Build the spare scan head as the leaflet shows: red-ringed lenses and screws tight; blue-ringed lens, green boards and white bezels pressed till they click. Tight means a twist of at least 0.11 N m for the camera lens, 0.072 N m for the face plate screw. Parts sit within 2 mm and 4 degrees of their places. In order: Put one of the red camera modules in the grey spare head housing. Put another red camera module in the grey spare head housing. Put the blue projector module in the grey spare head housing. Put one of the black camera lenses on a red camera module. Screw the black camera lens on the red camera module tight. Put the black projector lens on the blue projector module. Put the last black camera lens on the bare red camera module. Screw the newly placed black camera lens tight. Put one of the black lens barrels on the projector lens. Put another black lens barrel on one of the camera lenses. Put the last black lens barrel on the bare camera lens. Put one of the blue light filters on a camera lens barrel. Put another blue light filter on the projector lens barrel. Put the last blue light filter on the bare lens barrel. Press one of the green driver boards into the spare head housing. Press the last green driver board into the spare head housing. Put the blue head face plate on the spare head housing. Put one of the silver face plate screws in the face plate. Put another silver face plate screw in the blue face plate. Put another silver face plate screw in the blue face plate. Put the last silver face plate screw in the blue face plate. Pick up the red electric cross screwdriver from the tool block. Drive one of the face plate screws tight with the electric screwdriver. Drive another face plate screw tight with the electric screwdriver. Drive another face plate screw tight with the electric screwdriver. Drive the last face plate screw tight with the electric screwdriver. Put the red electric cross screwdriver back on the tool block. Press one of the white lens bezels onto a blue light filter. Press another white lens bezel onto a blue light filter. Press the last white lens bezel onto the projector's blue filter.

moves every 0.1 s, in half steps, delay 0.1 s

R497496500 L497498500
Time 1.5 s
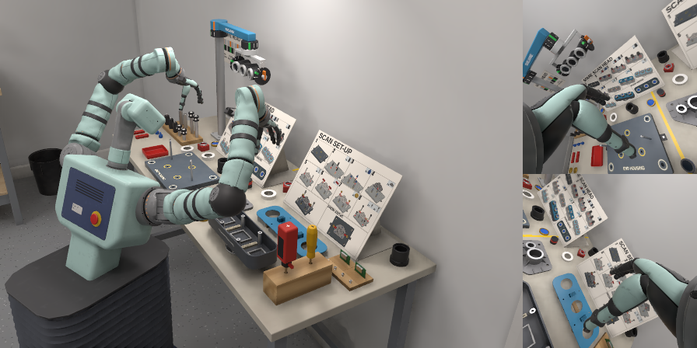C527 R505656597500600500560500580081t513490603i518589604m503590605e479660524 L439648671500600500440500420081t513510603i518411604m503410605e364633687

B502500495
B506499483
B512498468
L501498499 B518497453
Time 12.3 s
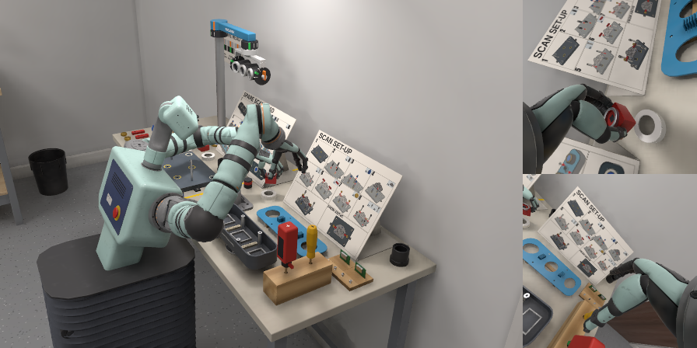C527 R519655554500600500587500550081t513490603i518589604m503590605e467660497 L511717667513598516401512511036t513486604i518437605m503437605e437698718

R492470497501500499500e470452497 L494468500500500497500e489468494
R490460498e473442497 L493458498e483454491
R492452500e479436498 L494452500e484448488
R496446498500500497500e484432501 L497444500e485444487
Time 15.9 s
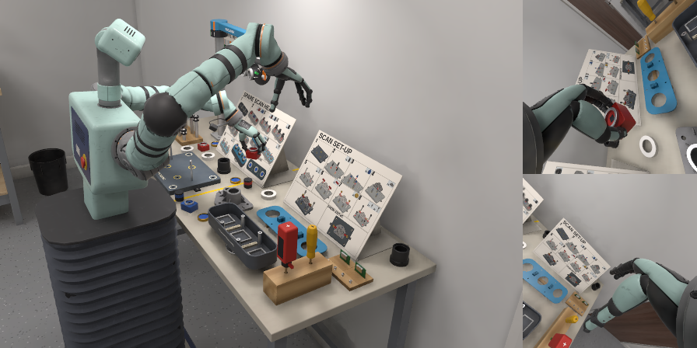C527 R519607554500600500587500550081t513490603i518589604m503590605e450592495 L493683645519598511411512544036t513486604i518437605m503437605e417653707

L447542418499532501500t501472492i498518495m501510497
L448542417499532501500
L449542414499532501500
L450544416500532500500
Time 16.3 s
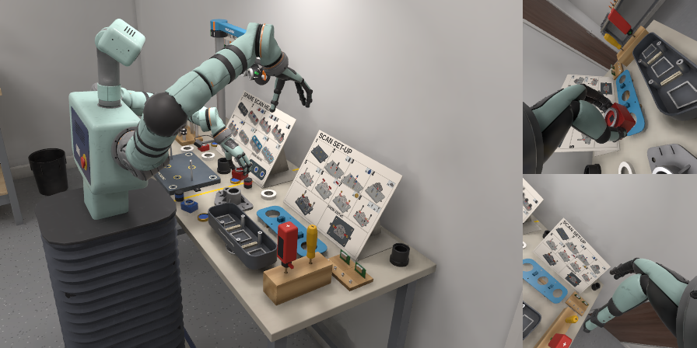C527 R519607554500600500587500550081t513490603i518589604m503590605e450592495 L482693626520598506424512564036t513486604i516437605m504437605e418661702

L451550420500532500500
L458556430499532501500
L468564450499532501500
L479564471499526499500
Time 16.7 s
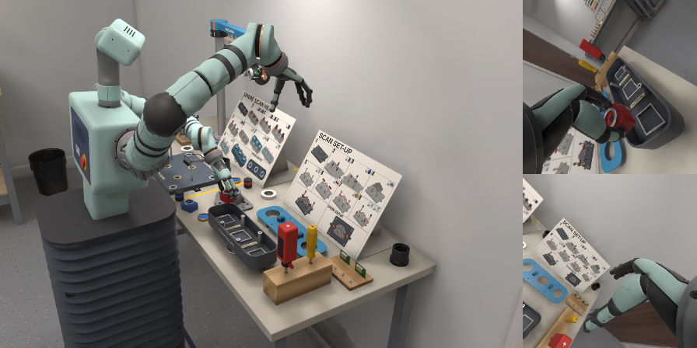C527 R519607554500600500587500550081t513490603i518589604m503590605e450592495 L473706609521598501443511581036t513486604i516437605m504437605e420670695

L489550488499514499500
L496534498
L497514500
L497502500500500500500
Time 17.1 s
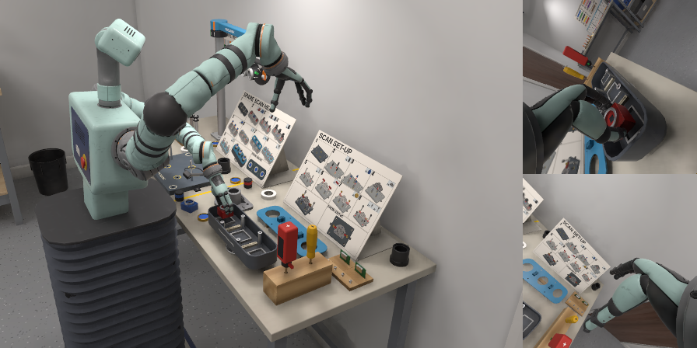C527 R519607554500600500587500550081t513490603i518589604m503590605e450592495 L471717606521598498450512586036t513486604i516437605m504437605e418677692

hold
L497496503
L497496503
L497500500
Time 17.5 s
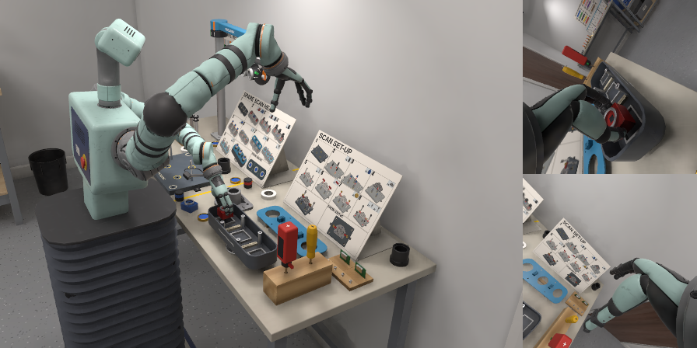C527 R519607554500600500587500550081t513490603i518589604m503590605e450592495 L471717606521598498450512586036t513486604i516437605m504437605e418677692

L499504499
L499506499501500501500
L499506499
L499506499
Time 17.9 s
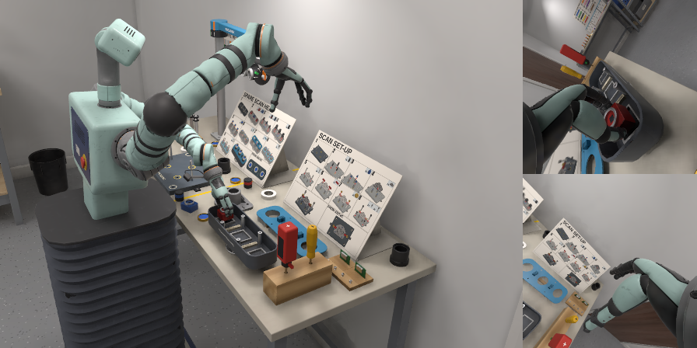C527 R519607554500600500587500550081t513490603i518589604m503590605e450592495 L471719606520598499450511586036t513486604i516437605m504437605e418678692

L499506499
L497504500
L497504500
L497506500
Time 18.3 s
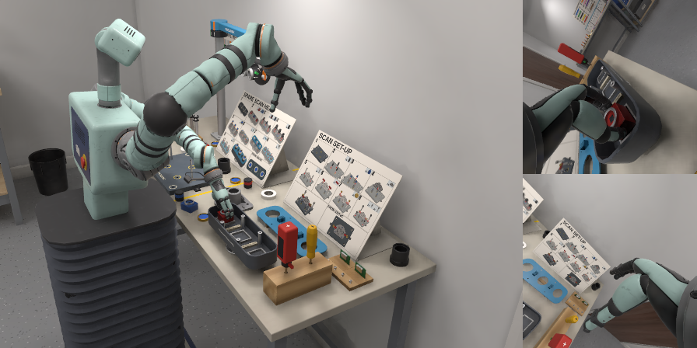C527 R519607554500600500587500550081t513490603i518589604m503590605e450592495 L472721605520598499450511586036t513486604i516437605m504437605e418679691

L496508501
L499512501
L500510500
hold
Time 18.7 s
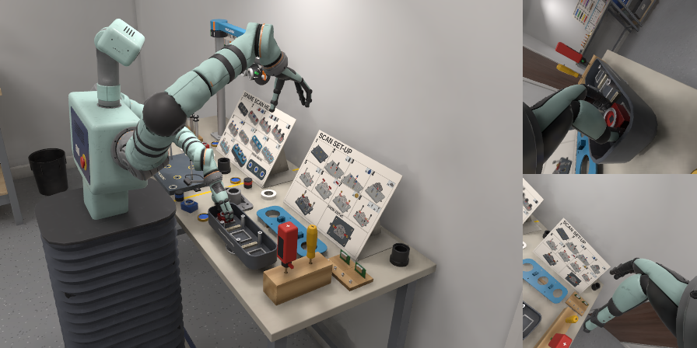C527 R519607554500600500587500550081t513490603i518589604m503590605e450592495 L471723605520598499450511586036t512486604i516438605m504437605e417680690

hold
L499496501
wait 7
Lt502476494i501514497m500508499
L499498501t500490499i500506499m500503500
L499500501t500501500i499500500m500500499
